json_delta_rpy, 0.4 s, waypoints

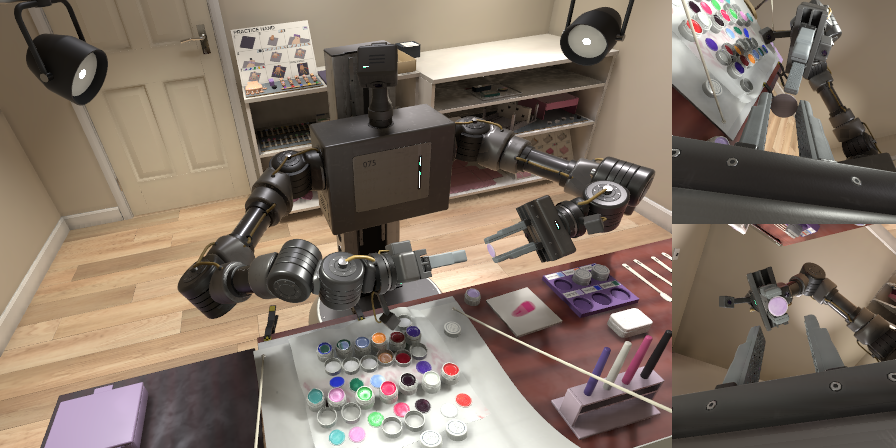R 533 -48 147, -6 99 -11, -72 -11 -68, 42. L 535 41 146, -3 -98 -21, -72 -12 69, 26. Base. Camera 1029 -355 623, -81 17 -57, 26 96 -8

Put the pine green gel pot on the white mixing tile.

{"right": {"position": {"x": 8.3, "y": -75.9, "z": -26.9}, "rotation": {"roll": -31.4, "pitch": 5.1, "yaw": -13.3}, "grip": 0.31}, "left": {"position": {"x": -10.9, "y": 3.0, "z": -29.0}, "rotation": {"roll": 33.9, "pitch": -0.8, "yaw": -0.3}, "grip": 0.22}}
